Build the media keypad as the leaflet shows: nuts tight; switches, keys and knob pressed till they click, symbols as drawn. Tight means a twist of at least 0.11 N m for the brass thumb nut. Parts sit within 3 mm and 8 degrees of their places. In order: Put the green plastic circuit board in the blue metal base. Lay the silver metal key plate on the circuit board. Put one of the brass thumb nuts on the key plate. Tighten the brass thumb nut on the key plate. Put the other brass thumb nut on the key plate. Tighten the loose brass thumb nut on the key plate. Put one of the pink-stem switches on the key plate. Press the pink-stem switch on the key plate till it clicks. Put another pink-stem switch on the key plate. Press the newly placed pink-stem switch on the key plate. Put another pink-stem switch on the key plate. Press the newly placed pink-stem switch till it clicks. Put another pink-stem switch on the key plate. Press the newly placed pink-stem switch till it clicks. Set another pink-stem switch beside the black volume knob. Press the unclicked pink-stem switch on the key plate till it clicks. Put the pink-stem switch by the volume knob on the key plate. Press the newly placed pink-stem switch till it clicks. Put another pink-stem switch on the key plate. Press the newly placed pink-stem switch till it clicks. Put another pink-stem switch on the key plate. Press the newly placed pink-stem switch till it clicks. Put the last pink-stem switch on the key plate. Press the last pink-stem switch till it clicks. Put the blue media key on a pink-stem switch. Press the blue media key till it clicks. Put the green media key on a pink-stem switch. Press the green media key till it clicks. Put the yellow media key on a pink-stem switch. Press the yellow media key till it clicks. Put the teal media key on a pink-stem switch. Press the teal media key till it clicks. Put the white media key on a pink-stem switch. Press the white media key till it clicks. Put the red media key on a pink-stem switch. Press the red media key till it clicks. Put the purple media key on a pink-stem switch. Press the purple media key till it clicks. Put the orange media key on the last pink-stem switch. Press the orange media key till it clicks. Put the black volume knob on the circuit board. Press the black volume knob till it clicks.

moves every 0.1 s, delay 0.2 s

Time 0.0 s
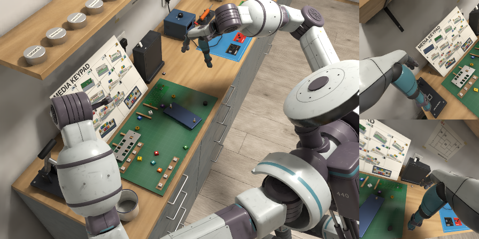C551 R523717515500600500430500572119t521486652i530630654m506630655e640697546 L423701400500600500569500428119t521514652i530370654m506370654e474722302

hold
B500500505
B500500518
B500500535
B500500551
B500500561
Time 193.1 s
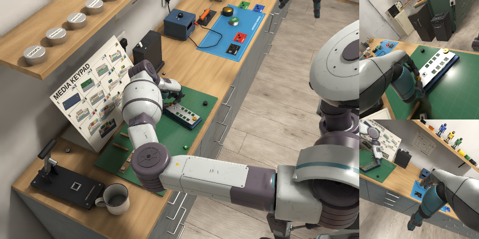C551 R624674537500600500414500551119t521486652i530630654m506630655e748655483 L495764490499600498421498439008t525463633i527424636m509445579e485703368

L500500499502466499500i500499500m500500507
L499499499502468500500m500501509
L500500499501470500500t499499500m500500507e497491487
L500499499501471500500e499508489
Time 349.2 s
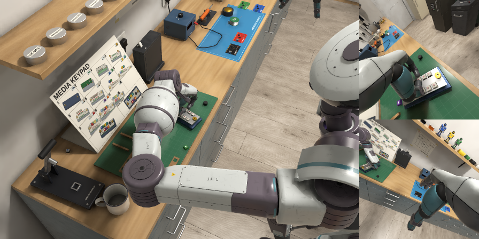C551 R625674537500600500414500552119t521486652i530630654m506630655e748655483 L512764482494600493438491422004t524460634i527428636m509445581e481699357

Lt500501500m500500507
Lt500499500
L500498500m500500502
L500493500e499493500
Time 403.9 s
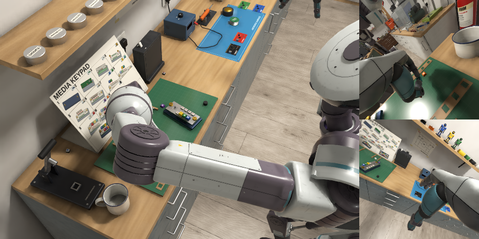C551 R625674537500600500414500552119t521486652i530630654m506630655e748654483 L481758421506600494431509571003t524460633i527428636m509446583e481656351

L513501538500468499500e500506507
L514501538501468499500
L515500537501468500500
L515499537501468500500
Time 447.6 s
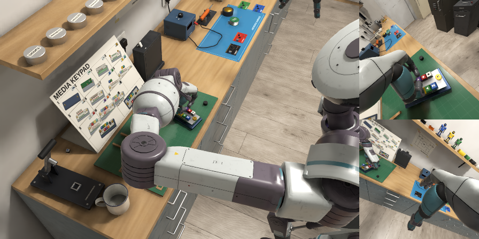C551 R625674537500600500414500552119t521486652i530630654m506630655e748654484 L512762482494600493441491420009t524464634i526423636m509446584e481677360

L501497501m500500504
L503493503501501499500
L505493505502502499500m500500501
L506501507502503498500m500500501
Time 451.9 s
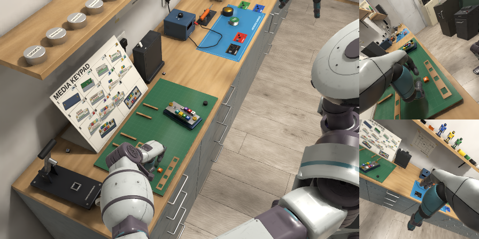C551 R625674537500600500414500552119t521486652i530630654m506630655e748654484 L482766412505600508450510414011t524464633i526420635m509446593e491688282

hold
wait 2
L505505497
L510510495500499500500
L509513495
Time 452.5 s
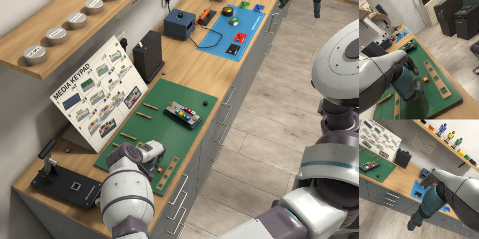C551 R625674537500600500414500552119t521486652i530630654m506630655e748654484 L482766412505600508450510414011t524464633i526420635m509446593e491688281

L506513496
hold
L500503500
Le499497501
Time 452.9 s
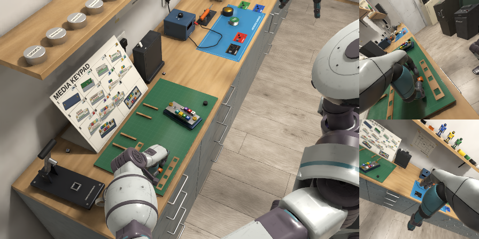C551 R625674537500600500414500552119t521486652i530630654m506630655e748654484 L485771410505600508451510413011t524464633i526420635m509446593e492690280

hold
hold
hold
Lt500501500i500502500
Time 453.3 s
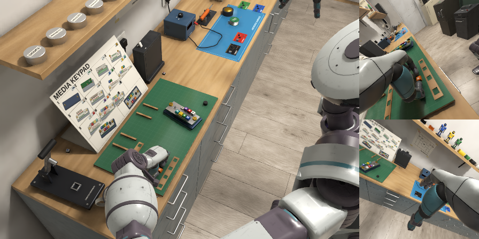C551 R625674537500600500414500552119t521486652i530630654m506630655e748654484 L485772410505600508451510413011t524464633i526420635m509446593e492689280

Lt500497500i500505500
hold
Lt500496500i500505500
Li500505500
Lt500497500i500505500
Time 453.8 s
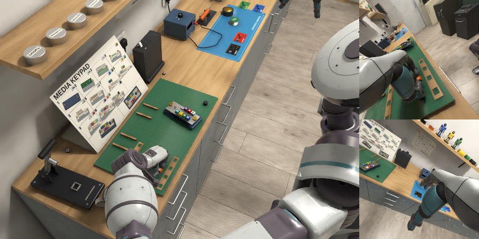C551 R625674537500600500414500552119t521486652i530630654m506630655e748654484 L485772410505600508451510413007t524462633i526423635m509446593e492689280

Lt500497500i501505500
Lt500501500i500501500
Lt501499498i501502498m500500499
Lt501497498i501503498m500501496
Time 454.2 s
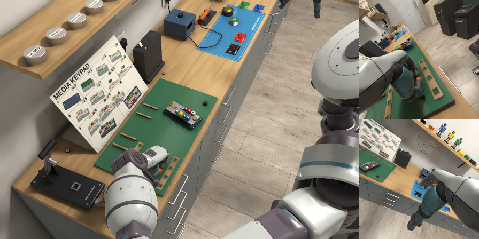C551 R625674537500600500414500552119t521486652i530630654m506630655e748654483 L485771410505600508451510413003t524460634i527427636m509446593e492689280

L500499500
L500495500t500495499i500504499m500500496
L500489500m500500496
L500480500500499500500m500500496
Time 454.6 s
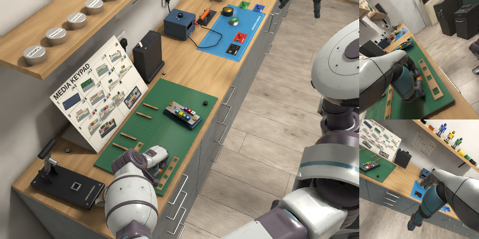C551 R625674537500600500414500552119t521486652i530630654m506630655e748654484 L485771410505600508451510413003t524460633i528428635m509447590e492689280

L501472501500498500500m500500496e502487494
L503470507500492500500e501483496
L505473514500484500500i501504498m500500497e501482497
L506484518500479500500e500484499
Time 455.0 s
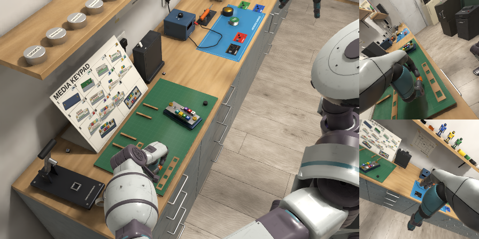C551 R624674537500600500414500552119t521486652i530630654m506630655e748654484 L485763410504600509453510413003t524460634i527428636m509446585e492686278

L506494520500477500500m500499498e498484503
L507500520500477500500e496486507
L507500519501478501500e496490508
L508501518501479501500e496506507
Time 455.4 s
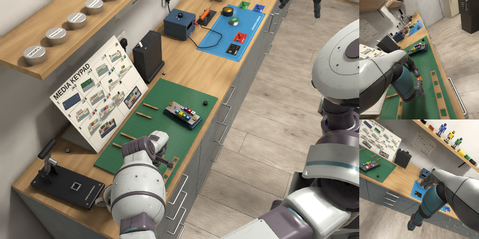C551 R625674537500600500414500552119t521486652i530630654m506630655e748654484 L487756417502600509479509403003t524460634i527428636m509446582e492679279

L507500518501479501500e496520509
L508501520500477500500
L507499522500475501500
L508500524500473501500
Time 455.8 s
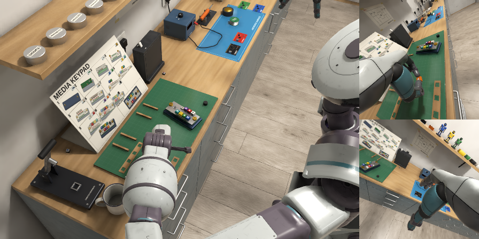C551 R625674537500600500414500551119t521486652i530630654m506630655e748654484 L490756425499600509511509401003t524460634i527428636m509445582e490680282

L509500528500470501500
L510500530500467502500e484522553
L510500530500465502500e485520565
L510500531500465502500e487518572
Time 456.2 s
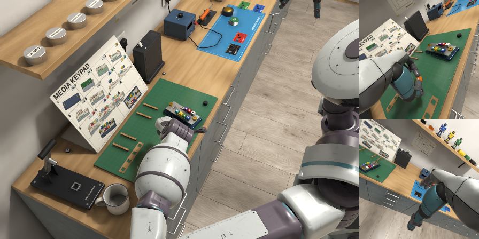C551 R625674537500600500414500552119t521486652i530630654m506630655e748654484 L494756435497600508549508413003t524460634i527428636m509445582e485688295

L511501531500466502500e491516577
L511501530499466502500e496516580
L511500530498466501500e502516581
L511501530498466501500e507510581
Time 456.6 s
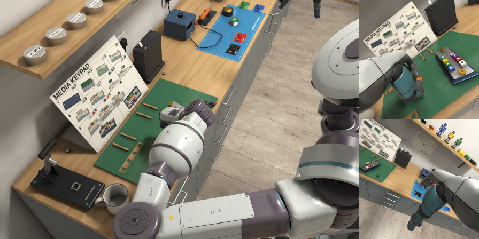C551 R625674537500600500414500552119t521486652i530630654m506630655e748654484 L497756448493600506585509448003t524460634i527428636m509445582e480696323

L511501531498466501500e509492581
L511501531498466501500e512477579
L510499531498466501500e516468576
L510499530498466501500e520458572
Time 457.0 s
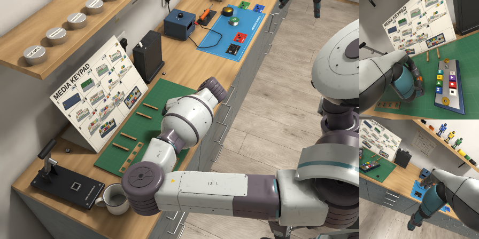C551 R624674537500600500414500552119t521486652i530630654m506630655e748654484 L502756460492600502600508496003t524460634i527428636m509445582e481699356

L510500530499466501500e525456568
L509499529499466501500e529463562
L509501528499468500500e530477555
L508504524499473500500e526488542
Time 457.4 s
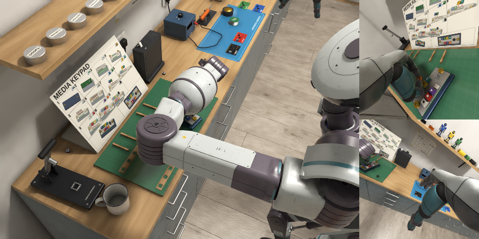C551 R625674537500600500414500552119t521486652i530630654m506630655e748654484 L506756473492600497589509545003t524460634i527428636m509445582e489683386

L505508515499483500500e517498525
L501509507500492500500e508504511
hold
L500502500
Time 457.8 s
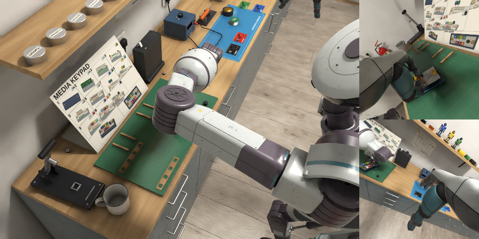C551 R625674537500600500414500552119t521486652i530630654m506630655e748654484 L509758483493599493565510575003t524460634i527428636m509445582e500677404

hold
hold
hold
hold
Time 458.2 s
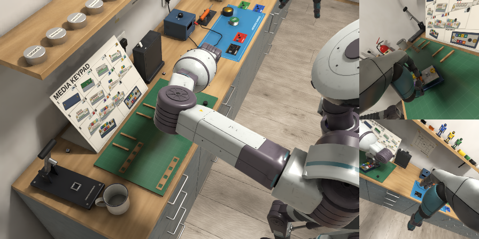C551 R625674537500600500414500552119t521486652i530630654m506630655e748654483 L509760483494600493563510577003t524460634i527428636m509445582e501678405

hold
Le501497502
Le503483503
Lt502496498m500499499e506475507
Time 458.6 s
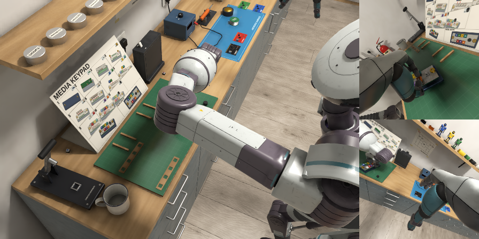C551 R625674537500600500414500552119t521486652i530630654m506630655e748654484 L509760483494600493563510577003t524460634i527428636m509445582e501678405

Le508471508
Le509472508
Le510473508
L499499500500499499500
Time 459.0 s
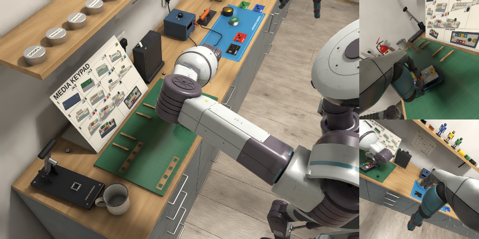C551 R625674537500600500414500552119t521486652i530630654m506630655e748654484 L509760483493600493563510577004t525460634i527428636m509444581e503669407

Le503494503
L500500500
hold
hold
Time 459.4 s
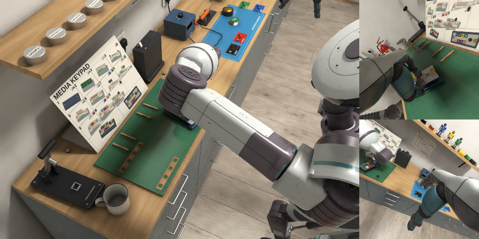C551 R625674537500600500414500551119t521486652i530630654m506630655e748654484 L509760483494600493563509577004t525460634i527428636m509444581e505662409

hold
L501503500500497500500e499507500
L501506499500495500500e497515499
L500507499500496500500e496517498
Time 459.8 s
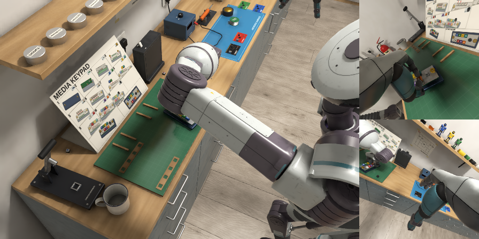C551 R625674537500600500414500552119t521486652i530630654m506630655e748654484 L509760483494600493562509578004t525460634i527428636m509444581e506662409

L499506500e497514499
L500504500e498509499
hold
hold
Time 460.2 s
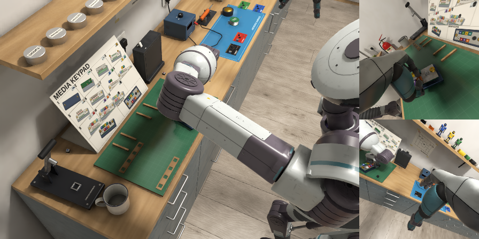C551 R624674537500600500414500552119t521486652i530630654m506630655e748654484 L509762483495600492559509580004t525460634i527428636m509444581e504668409

L500501500
hold
hold
Lt500498499i500502499
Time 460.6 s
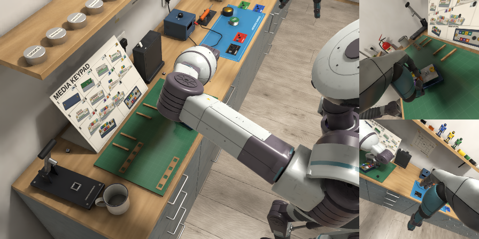C551 R625674537500600500414500552119t521486652i530630654m506630655e748654484 L509762483494600492559509580004t525460634i527428636m509444581e504669409

Lt501500500i500501500
Lt500501500i500499500
Lt500501500
Lt500502500i500498500
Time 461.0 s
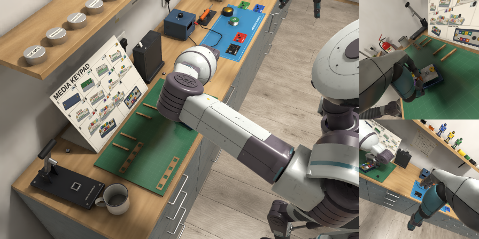C551 R625674537500600500414500552119t521486652i530630654m506630655e748654484 L509762483494600493559509580004t525461634i527428636m509444581e504669409

Lt500502500i500498500
Lt500505500i499493500m500500501
Li499490500m500501506
Lt499501500i498490500m500500507
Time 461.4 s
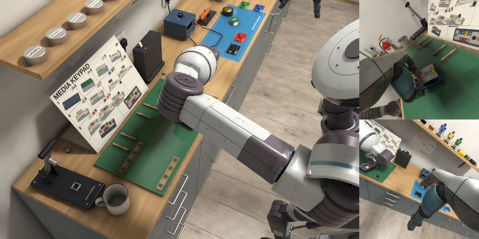C551 R625674537500600500414500552119t521486652i530630654m506630655e748654484 L509762483494600492559509580007t525462634i527427636m509444581e504669409

Lm500500507
L500498500i499495500m500500506
L500493500m500501505e497504497
L503492503501501499500i499497501e496508496
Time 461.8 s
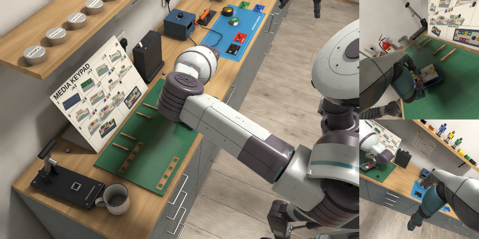C551 R625674537500600500414500552119t521486652i530630654m506630655e748654484 L510762483494600492559509580012t524465634i526419634m509445588e504669409

L507495509502504498500i500503501e497514498
L508501512503504498500m500500501e498518499
L506507508502502499500i501504500e499519500
L503510504501501499500e499518499
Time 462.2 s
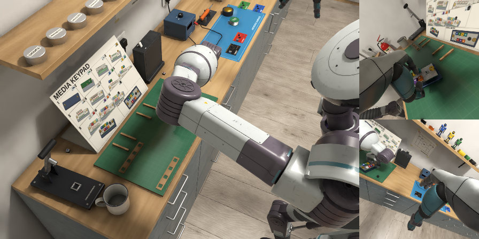C551 R624674536500600500414500551119t521486652i530630654m506630655e748654484 L511760486496600495562507578013t524464634i525417636m509446592e503672408

L501511501e499517499
L500513500e499518499
L501515500i499500502e499519499
L501515501e499517498
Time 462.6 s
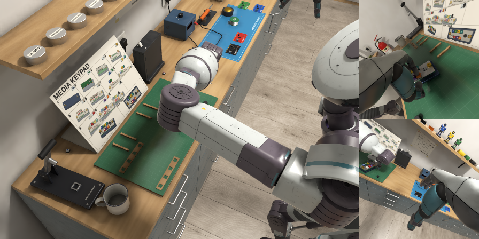C551 R625674536500600500414500551119t521486652i530630654m506630655e748654484 L512762487497600496563505578011t524464634i527420633m509446593e503679407

Li499498505
L502514502i499498506
Li498497507
Li498497508
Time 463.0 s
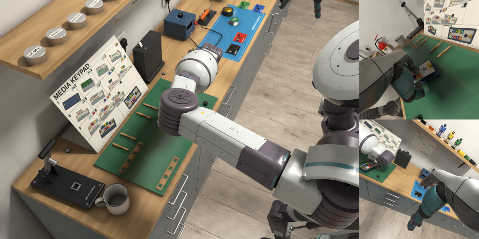C551 R625674536500600500414500551119t521486652i530630654m506630655e748654484 L512763487496600496562506578010t524464634i527421631m509446593e502683407

Li498496508
Li498496508
Li498495508
L502512501t500501499i498493508
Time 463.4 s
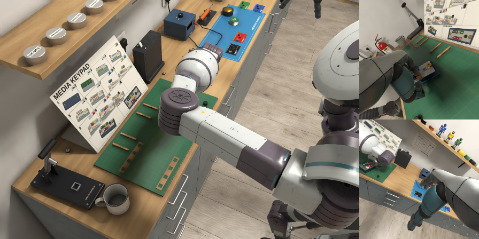C551 R625674536500600500414500552119t521486652i530630654m506630655e748654484 L512762487495600496562506578010t524464634i526422633m509446593e502683407

L502506501i497492508e498508497
L501498501500501498500i497491508e498501497
L501490500t500501500i498491506e498489497
L503487500500507498500i498492504e497487496
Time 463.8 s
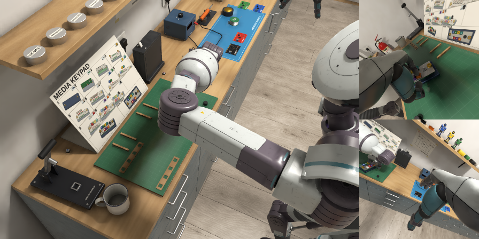C551 R625674537500600500414500552119t521486652i530630654m506630655e748654484 L512761488496600496563506578011t524465633i526421636m509446593e502683407

L506489502501518499500i500499498e494492492
L509494503501526499500i501504495e491501487
L510498503501531499500i501505495e489510484
L509500504501533499500e488512482
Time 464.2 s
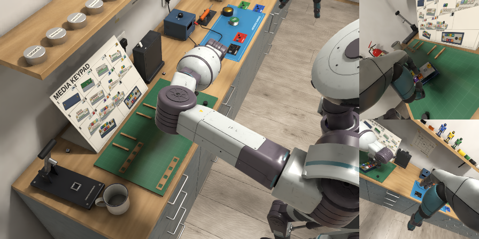C551 R625674537500600500414500552119t521486652i530630654m506630655e748654484 L514757488496600497576505565016t524466633i524413640m509446593e501679405

L509501505501533499500i500502498e488515481
L510501505501533499500i500501499e488507480
L510500504501533499500e488494480
L510499504501533499500e488487480
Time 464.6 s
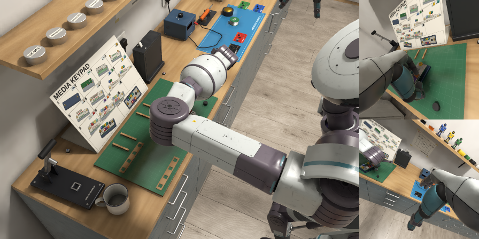C551 R625674537500600500414500551119t521486652i530630654m506630655e748654483 L518756490497600498598503522013t524465633i526418635m509446593e496684398

L510500504501533499500e487488477
L509501504501533499500e488489477
L509500505500533498500e488490476
L509501505500533498500e489493476
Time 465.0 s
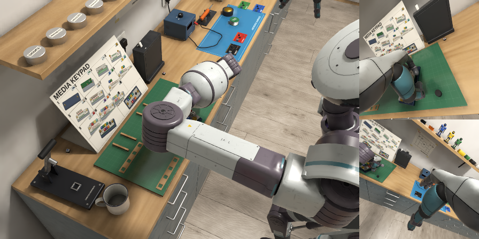C551 R625674537500600500414500551119t521486652i530630654m506630655e748654483 L523756492497600500596503472013t524465633i526418635m509446593e491680390

L509500504501533498500e489494474
L510500504501533498500e491495477
L510501504500533498500e492497479
L508508504500530498500e493502482
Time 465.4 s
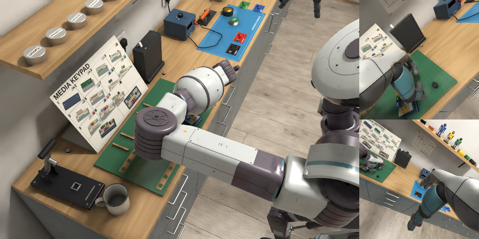C551 R625674537500600500414500552119t521486652i530630654m506630655e748654483 L527756494498600500571502430013t524465633i526418635m509446593e487676381

L506519504500523498500e495509488
L503525502500515498500e497514493
L501522501e499513497
L500514500
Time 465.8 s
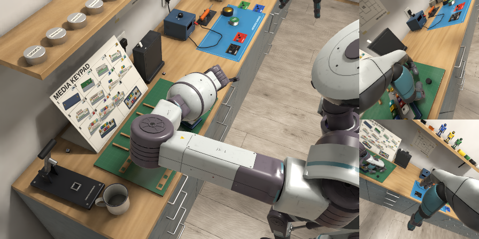C551 R625674537500600500414500552119t521486652i530630654m506630655e748654484 L530761496499600499539500408013t524465633i526418635m509446593e485676375

L501506500
L500502500
hold
hold
